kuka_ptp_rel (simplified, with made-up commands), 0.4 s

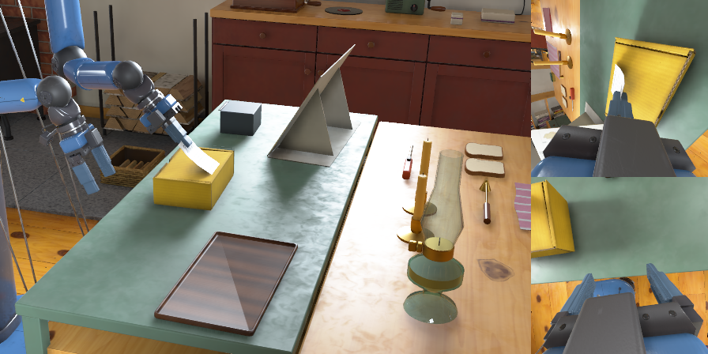R joints 8 -28 130 3 -76 -8, 352 -239 118, 42 0 -91, 0 -100 0, 94. L joints -40 -1 104 -26 -69 -51, 496 -12 137, 67 -3 -74, -74 3 -67, 0. Torso joints 768. Base. Camera 981 -1729 819, -14 91 -40, 99 17 3

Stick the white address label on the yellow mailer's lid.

R: PTP_REL {A1 -0.14, A2 0.01, A3 0.01, A4 -0.08, A5 -0.01, A6 0.14}
L: PTP_REL {A1 -1.56, A2 -2.14, A3 -3.77, A4 -1.99, A5 4.58, A6 4.43}
L: GRIP(0.4)
